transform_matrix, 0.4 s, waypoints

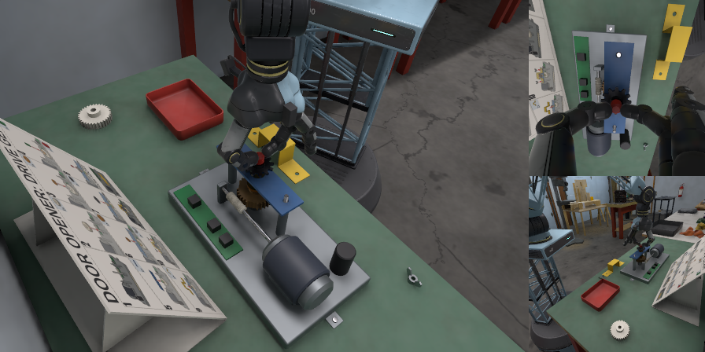R 717 82 166, 0 0 -100, -91 42 0, 11, tips 0 -19 158, 30 103 174, 0 15 161, -30 95 176. Camera 1167 286 676, -61 -26 -75, -46 89 7
matrix: -0.416 -0.909 0.003 0.717 -0.909 0.416 0.003 0.082 -0.004 -0.002 -1.000 0.166; gripper: 0.011; thumb: 0.000 -0.019 0.158; index: 0.030 0.103 0.174; middle: 0.000 0.015 0.161; ring: -0.030 0.095 0.176

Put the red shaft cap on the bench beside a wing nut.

matrix: -0.416 -0.909 0.003 0.717 -0.909 0.416 0.003 0.081 -0.004 -0.002 -1.000 0.174; gripper: 0.000; thumb: 0.000 -0.002 0.149; index: 0.030 0.108 0.170; middle: 0.000 -0.013 0.142; ring: -0.030 0.094 0.176
